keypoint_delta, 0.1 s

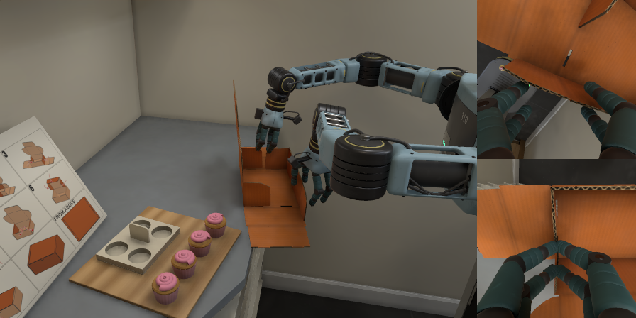R 97 521 1129, -18 98 -1, 5 0 -100, 0, tips 17 -4 130, 19 5 130, -19 5 129, -19 -4 130. L 207 542 914, -8 98 16, -46 -18 87, 69, tips 18 43 131, 19 -43 131, -19 -42 131, -19 42 131. Base. Camera 1463, 1 45 89, 100 -3 0

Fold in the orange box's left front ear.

R498508501503501499503501499t501503499i500493497m500494498r500507497 L490503498521500515493502491t500503500i500497500m500497500r500503500 B500500500
